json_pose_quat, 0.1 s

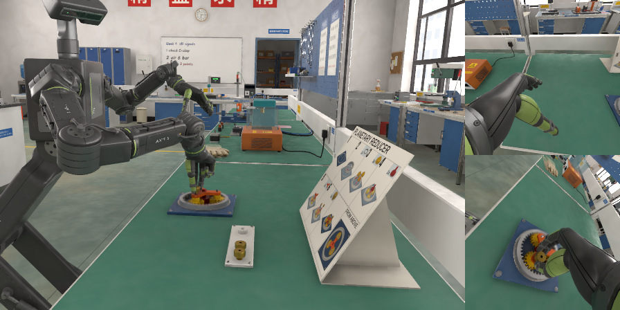R 421 -201 70, 0 0 -100, 32 95 0, 18, tips 15 30 124, 24 63 125, 7 63 126, -10 40 63, -21 39 57. L 437 272 254, 12 -53 -84, -98 -22 -1, 96, tips 15 12 123, 21 -106 124, 4 -106 125, -13 -107 122, -28 -104 102. Base. Camera 399 -1332 399, 11 97 -20, 99 -11 2
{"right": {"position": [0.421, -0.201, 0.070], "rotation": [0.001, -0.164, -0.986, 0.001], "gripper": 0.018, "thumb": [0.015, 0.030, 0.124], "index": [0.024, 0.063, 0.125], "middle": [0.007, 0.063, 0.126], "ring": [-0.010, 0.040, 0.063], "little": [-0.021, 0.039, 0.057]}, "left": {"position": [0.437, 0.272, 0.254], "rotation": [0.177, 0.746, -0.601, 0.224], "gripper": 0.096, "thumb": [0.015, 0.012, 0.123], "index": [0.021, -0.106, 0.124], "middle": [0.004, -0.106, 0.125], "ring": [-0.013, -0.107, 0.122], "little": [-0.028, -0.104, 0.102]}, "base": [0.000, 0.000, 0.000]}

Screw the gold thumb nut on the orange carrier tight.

{"right": {"position": [0.421, -0.201, 0.071], "rotation": [0.002, -0.370, -0.929, -0.003], "gripper": 0.003, "thumb": [0.018, 0.048, 0.118], "index": [0.022, 0.053, 0.121], "middle": [0.006, 0.052, 0.121], "ring": [-0.010, 0.040, 0.060], "little": [-0.020, 0.039, 0.055]}}
